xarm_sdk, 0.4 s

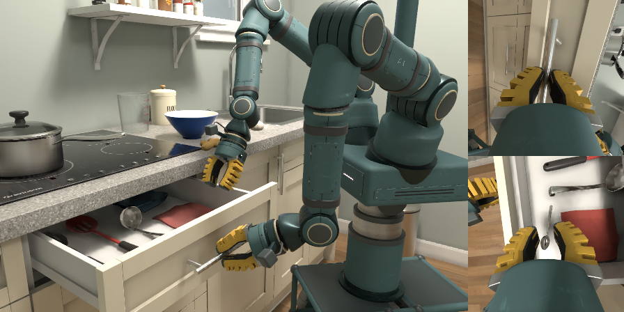R 522 101 128, 40 41 -82, 71 -70 0, 26. L 527 288 40, 85 -31 -43, 33 -33 88, 8. Camera 619 967 420, -15 -96 -25, -99 15 0
right.set_servo_cartesian([522.2, 100.9, 128.1, -179.8, -35.3, 45.4])
right.set_gripper_position(249)
left.set_servo_cartesian([527.1, 287.9, 39.6, 116.1, -9.9, 64.9])
left.set_gripper_position(77)

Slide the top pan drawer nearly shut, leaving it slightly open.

right.set_servo_cartesian([469.7, 68.8, 195.6, -179.8, -34.9, 45.3])
right.set_gripper_position(641)
left.set_servo_cartesian([525.1, 290.1, 36.6, 116.5, -10.0, 65.0])
left.set_gripper_position(22)
